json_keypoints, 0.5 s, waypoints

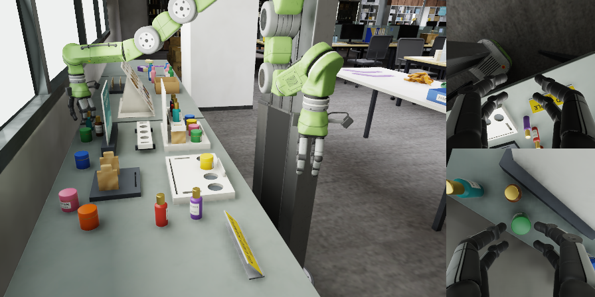R 562 -499 103, 0 1 -100, -38 93 1, 45, tips 18 -31 147, 18 30 147, -18 30 147, -18 -30 147. L 146 375 176, 0 0 -100, 65 76 0, 45, tips 18 31 146, 18 -30 146, -18 -30 147, -18 31 146. Base. Camera 708 912 536, -46 -79 -39, -87 49 3
{"right": {"points": [562.0, -499.4, 222.7, 573.9, -528.9, 102.5, 549.4, -468.5, 103.0], "thumb": [18.4, -30.7, 146.5], "index": [18.4, 30.5, 146.5], "middle": [-18.4, 30.5, 146.5], "ring": [-18.4, -30.5, 146.5]}, "left": {"points": [146.0, 374.2, 295.6, 167.4, 399.3, 175.7, 125.2, 349.7, 175.5], "thumb": [18.3, 30.8, 146.4], "index": [18.4, -30.4, 146.0], "middle": [-18.4, -30.2, 146.6], "ring": [-18.4, 30.5, 146.5]}, "base": [0.0, 0.0, 0.000]}

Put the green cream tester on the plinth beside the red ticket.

{"right": {"points": [561.5, -498.5, 175.1, 571.2, -530.0, 55.2, 551.1, -467.5, 55.1], "thumb": [18.4, -29.3, 146.5], "index": [18.4, 29.1, 146.6], "middle": [-18.4, 29.1, 146.6], "ring": [-18.4, -29.1, 146.6]}, "left": {"points": [144.4, 373.6, 250.3, 165.6, 398.8, 130.4, 123.3, 349.1, 130.3], "thumb": [18.4, 30.9, 146.3], "index": [18.4, -30.6, 146.0], "middle": [-18.4, -30.0, 146.5], "ring": [-18.4, 30.7, 146.5]}, "base": [0.1, 0.0, 0.000]}
